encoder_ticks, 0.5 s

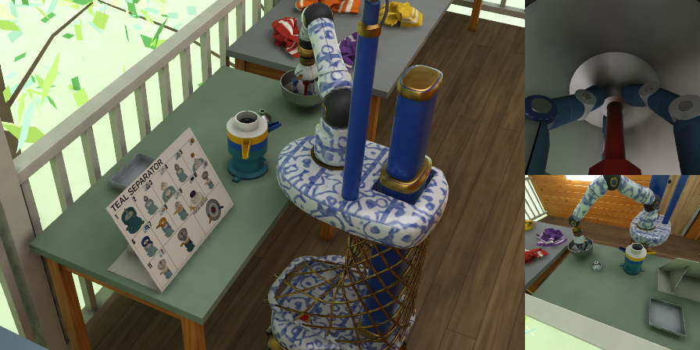R joints 47 59 -8 77 9 45 -26, 402 -441 787, -1 0 -100, 85 -52 -1, 16, tips 0 -15 146, 15 9 146, -14 8 146. Torso joints 543. Base. Camera -616 1555 2242, 40 -66 -64, -85 -52 1
2584,2723,1958,2922,2150,2556,1749,16,0,-15,146,15,9,146,-14,8,146,543,0,0,2048

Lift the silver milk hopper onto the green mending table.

2585,2738,1961,2922,2151,2538,1747,2,0,6,135,-10,-5,129,10,-6,129,543,0,0,2048
